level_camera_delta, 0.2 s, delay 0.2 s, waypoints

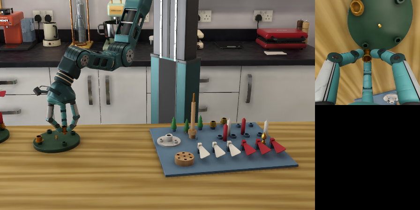R -315 518 1172, 1 100 0, 73 -1 69, 17, tips 0 -18 152, 14 8 152, -14 8 152. Base. Camera 600, 0 35 94, 100 -1 0

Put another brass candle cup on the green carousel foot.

R496508496499500501485t500505498i494495497m507495496 B501500500
